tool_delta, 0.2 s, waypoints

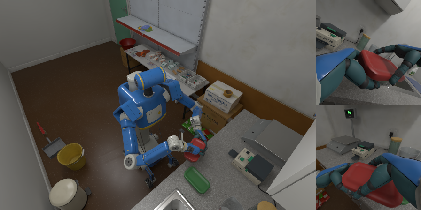R 256 996 558, 36 77 52, 82 0 -57, 93, tips 16 -9 124, 21 100 126, 4 100 126. L 268 1035 576, -55 26 -79, -82 0 57, 69, tips 14 -5 124, 21 -90 125, 4 -89 125. Base. Camera 2082, 0 72 69, 100 0 0

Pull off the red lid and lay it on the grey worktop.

R508500487499500500485t501556498i499462500m501479499 L495500501500500500485t506446485i499535495m500519497 B500500500
